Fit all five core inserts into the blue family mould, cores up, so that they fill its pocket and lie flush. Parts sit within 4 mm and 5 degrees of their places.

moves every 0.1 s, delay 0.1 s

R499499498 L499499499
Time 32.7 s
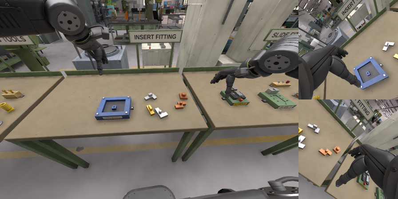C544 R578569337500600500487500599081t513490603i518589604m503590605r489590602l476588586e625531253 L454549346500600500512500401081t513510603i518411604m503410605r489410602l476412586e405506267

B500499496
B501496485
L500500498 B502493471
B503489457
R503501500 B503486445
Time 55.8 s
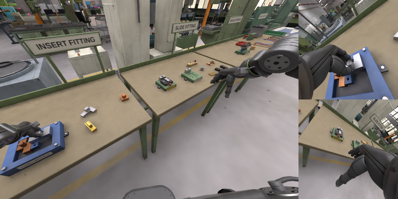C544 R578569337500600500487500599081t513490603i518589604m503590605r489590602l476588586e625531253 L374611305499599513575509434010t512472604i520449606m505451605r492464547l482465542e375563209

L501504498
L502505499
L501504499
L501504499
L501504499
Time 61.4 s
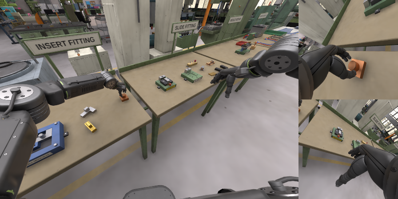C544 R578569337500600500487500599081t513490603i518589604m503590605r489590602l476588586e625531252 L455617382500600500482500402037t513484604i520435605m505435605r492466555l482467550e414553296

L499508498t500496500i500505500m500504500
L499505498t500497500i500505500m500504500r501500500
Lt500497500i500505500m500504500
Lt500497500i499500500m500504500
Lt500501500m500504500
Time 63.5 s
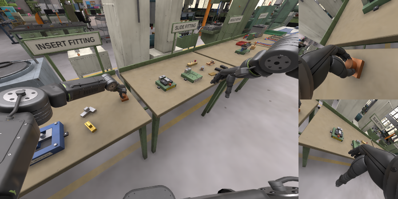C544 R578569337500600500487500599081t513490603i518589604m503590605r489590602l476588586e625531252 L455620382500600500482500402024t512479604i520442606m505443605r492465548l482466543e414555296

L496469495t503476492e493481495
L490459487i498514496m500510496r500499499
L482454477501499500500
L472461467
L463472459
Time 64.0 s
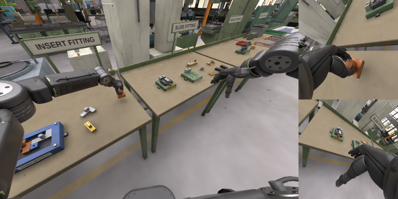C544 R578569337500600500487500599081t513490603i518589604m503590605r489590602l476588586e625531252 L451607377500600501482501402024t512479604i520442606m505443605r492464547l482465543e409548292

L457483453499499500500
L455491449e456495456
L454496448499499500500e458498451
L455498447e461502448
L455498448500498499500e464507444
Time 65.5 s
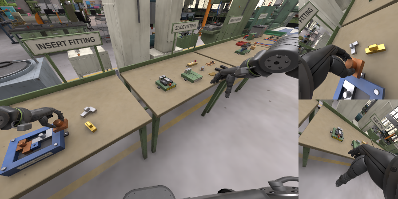C544 R578569337500600500487500599081t513490603i518589604m503590605r489590602l476588586e626531253 L393602312501600502488502401024t512479604i520442606m505443605r492464547l482465543e373559218

L466500460e513521461
L475505470e510515474
L484512481e507510483
L492516490
L497514496
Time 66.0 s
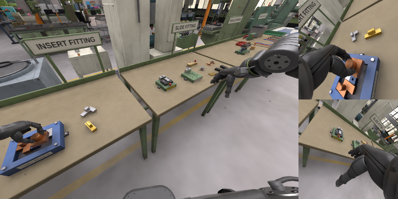C544 R578568338500600500487500599081t513490603i518589604m503590605r489590602l476588586e625531253 L380605298500600501489501401024t512479604i520442606m505443605r492464547l482465543e378567201

L500509498
hold
hold
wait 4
L502496499
hold
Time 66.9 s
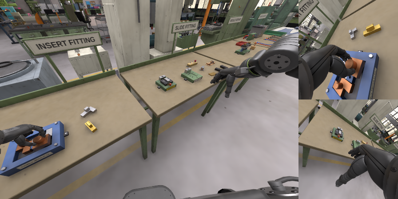C544 R578569338500600500487500599081t513490603i518589604m503590605r489590602l476588586e625531253 L380609297500600501489501401024t512479604i520442606m505443605r492464547l482465543e378567200

hold
hold
L501498499500499500500
L501498499500497499500
L501499500501496498500
L501500500501496498500
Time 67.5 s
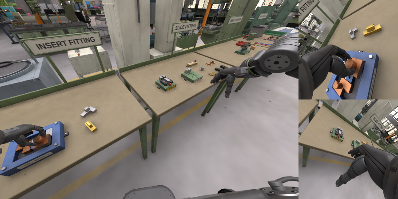C544 R578569338500600500487500599081t513490603i518589604m503590605r489590602l476588586e625531253 L380609297501600501491501400024t512479604i520442606m505443605r492464547l482465543e378567200

L501502499501497499500
L501503499t504476491i498514495
L501503499500499500500
L501503499
L501503499
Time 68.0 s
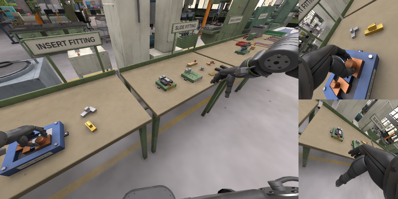C544 R578569338500600500487500599081t513490603i518589604m503590605r489590602l476588586e625531253 L380611298502600501494502400024t513479604i520442606m505443605r492464547l482465543e378567199

L501504499
L501504499
L501503499
L501503499
L501502499
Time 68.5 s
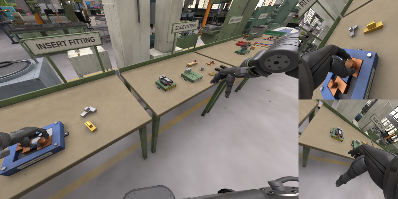C544 R578569338500600500487500599081t513490603i518589604m503590605r489590602l476588586e625531253 L380614298502600501494502400024t513479604i520442605m505443605r492464547l482465543e378567200

L501501499
hold
hold
L501500499t502482495i499511497m500507498
L501499499t501494499i500504499m500503499
L501497499t500501500i500499500m500499500
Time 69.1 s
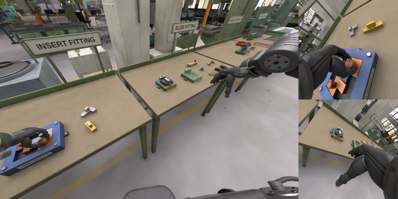C544 R578569338500600500487500599081t513490603i518589604m503590605r489590602l476588586e625531253 L380615298502600501494502400024t513479604i520442605m505443605r492464547l482465543e378567200

L501494499t500501500i499498500m500499500
L503488500500501500500t500501500i499498500m500498500
L507483503500503500500i500499500m500499500e499502503
L516481509500507500500
L526483516500511501500i500501500m500501500
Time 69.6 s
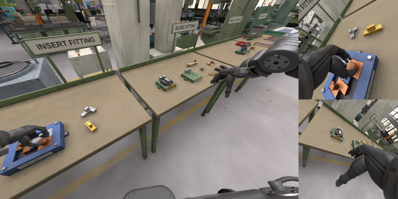C544 R578569338500600500487500599081t513490603i518589604m503590605r489590602l476588586e625531253 L381611299502600501492501400029t513482604i520440605m505441605r492464547l482465543e378567200

L538488524500516501500r500500502l500500502
L547493530500520501500t500499500r500501503l500501503
L553498533500522501500m500499500r500502506l500502505
L555501533500523501500
L553505532500522500500r500500503l500500503
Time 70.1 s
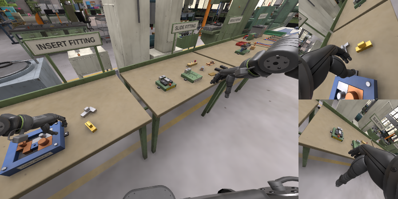C544 R578569338500600500487500599081t513490603i518589604m503590605r489590602l476588586e625531253 L400608311500600500466500406027t513481604i520441605m505441605r492466551l482467547e373561215

L549509530500521500500r500500502l500500501
L540513524500517500500l501500501
L530515518500513500500r500501502l501500502
L518512510501508500500e504493524
L509509504l500500501
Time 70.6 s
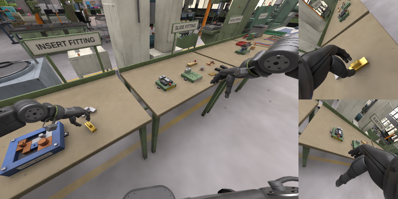C544 R578569337500600500487500599081t513490603i518589604m503590605r489590602l476588586e625531253 L418612322500600499441499419028t513481604i520441605m505441605r492466555l482467550e372553237

hold
hold
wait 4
L499500499
hold
hold
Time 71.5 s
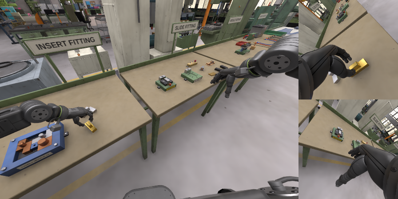C544 R578569337500600500487500599081t513490603i518589604m503590605r489590602l476588586e625531253 L419614323500600500440500420028t513481604i520441605m505441605r492467555l482467550e373552240

hold
L500502499
L500505499t500498500i500502500m500502500
L500509499t500496500m500501500
L500512499t501488498i499506499m500505499r500499498l500500498
L500512499t500497500i500505500m500504500r500499500l500501500
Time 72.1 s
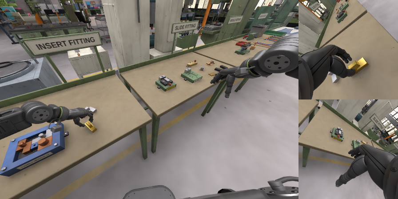C544 R578569337500600500487500599081t513490603i518589604m503590605r489590602l476588586e625531253 L419616323500600500440500420025t513479604i520442605m505442605r492467555l482467550e373552241

L500511499t500497500i500505500m500504500
L500508499t499499501i501504500m500503501l500500501
L500505499i500499500m500504501
Lt500497500m500504500
Lt500499500i500501500m500501500
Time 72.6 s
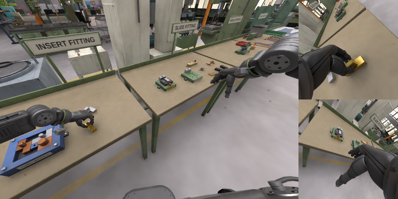C544 R578569337500600500487500599081t513490603i518589604m503590605r489590602l476588586e625531253 L419620323500600500440500420014t513473605i520447605m505447606r492466555l482467550e373553242

Lt501489496i499507498m500505497r500500499l500500499
Lt502479492i498512496m499510495r500500497l501500498
Lt503473488i498514495m499513494
Ll501500498
L500494499r499500498l501500498
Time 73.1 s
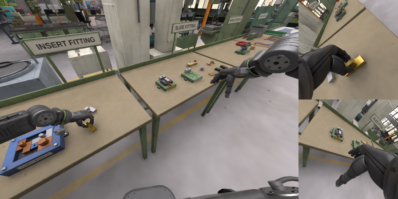C544 R578569337500600500487500599081t513490603i518589604m503590605r489590602l476588586e625531253 L419621323500600500440500420009t513471604i520449605m505449605r492466553l483467548e373553242

L499488499m500512494r499500498
L496476498500497500500r500500498l500500498
L491465496500494500500
L482457493500488500500r500500498l500500498
L473457490500483500500
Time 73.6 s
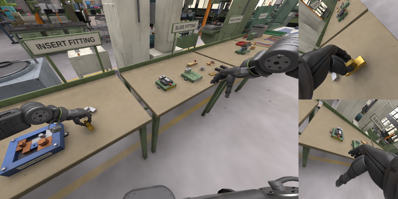C544 R578569337500600500487500599081t513490603i518589604m503590605r489590602l476588586e625531253 L418614322500600500442500418009t513471604i520449605m506449605r492466550l482467546e373553238

L467466488500479500500
L464478488500477500500r500499498l500499499
L463488488500476500500
L463495488500476500500
L463498487500476500500
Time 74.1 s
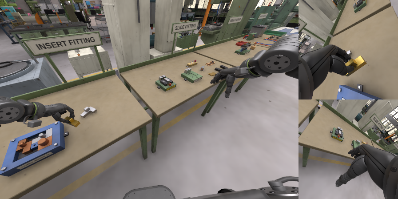C544 R578569337500600500487500599081t513490603i518589604m503590605r489590602l476588586e625531253 L402601318500600500474500404009t513471604i520449605m506449605r492465548l482466544e372557223

L463499487500476501500
L462498487500476501500
L463498488500476501500
L463498488500476500500
L463498488500477500500
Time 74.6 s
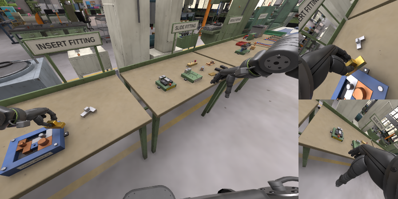C544 R578569337500600500487500599081t513490603i518589604m503590605r489590602l476588586e625531253 L385601312500600500510500401009t513471604i520449605m506449605r492465548l482466544e373560215

L463499487500477500500
L463499488500477501500
L465501488500477501500
L468504489500479501500e502506495
L476510491501484501500e501504498
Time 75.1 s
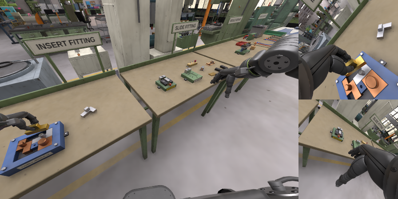C544 R578569337500600500487500599081t513490603i518589604m503590605r489590602l476588586e625531253 L370602308500600500541500409009t513471604i520449605m506449605r492465548l482466544e374561211

L484516494501489501500e501504497
L493517496
L498513498500498500500
hold
hold
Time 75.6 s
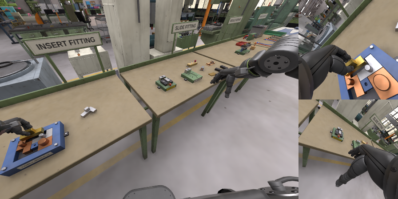C544 R578569337500600500487500599081t513490603i518589604m503590605r489590602l476588586e625531253 L363609305499600501556501417009t513471604i520449605m506449605r492465548l482466544e375563210

L501498499
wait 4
L502497500
hold
hold
hold
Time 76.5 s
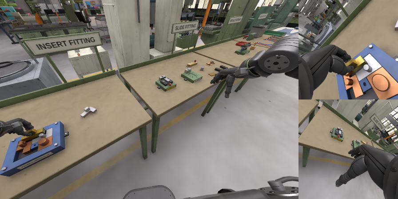C544 R578569337500600500487500599081t513490603i518589604m503590605r489590602l476588586e625531253 L363609306499600501556501417009t513471604i520449605m506449605r492465548l482466544e374563210

hold
L501499499
L502500499501499499500
L502502499t504474488r500499499l500499499
L502503498
L501504499
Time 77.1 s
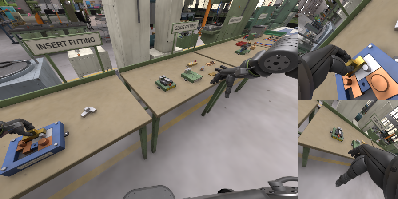C544 R578569337500600500487500599081t513490603i518589604m503590605r489590602l476588586e625531253 L363611306500600501556501417009t513471604i520449605m506449605r492464547l482465543e375563210

L501504499
L501504499
L502505499
L502506500
L503506500
